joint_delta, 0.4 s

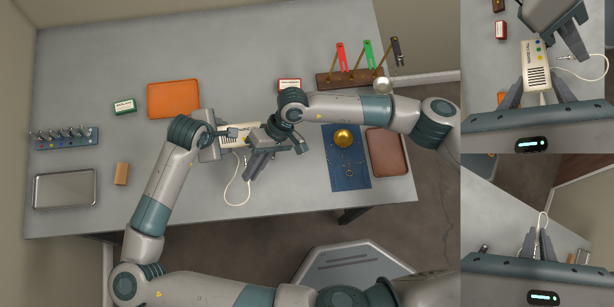R joints 71 -15 -79 67 -83 72 -118, 454 354 119, -39 48 -78, -12 82 57, 12. L joints 44 69 -35 113 -94 84 -57, 562 404 162, 25 -29 -92, -97 -1 -26, 64. Torso joints 705. Camera 169 385 1227, 31 1 -95, -16 -99 -6

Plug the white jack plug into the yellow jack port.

R505495507474510513458488 L499501501500502499499490
